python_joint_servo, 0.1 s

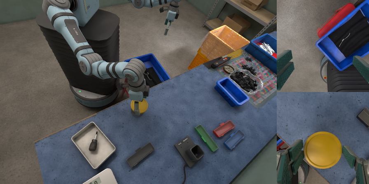R joints 55 35 67 27 -112 -14, 504 -447 134, 22 0 -98, 0 -100 1, 84. L joints 69 0 46 0 -115 0, 552 212 130, 0 0 -100, 0 -100 0, 120. Torso joints 193. Camera 494 -743 704, -2 53 -85, 96 23 13
right.servo_j([0.953, 0.604, 1.172, 0.469, -1.956, -0.245])
right.gripper.move(0.084)
left.servo_j([1.210, -0.001, 0.798, 0.000, -2.009, 0.001])
left.gripper.move(0.120)
torso.move(0.193)

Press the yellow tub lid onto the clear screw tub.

right.servo_j([0.909, 0.584, 1.210, 0.477, -1.946, -0.215])
right.gripper.move(0.071)
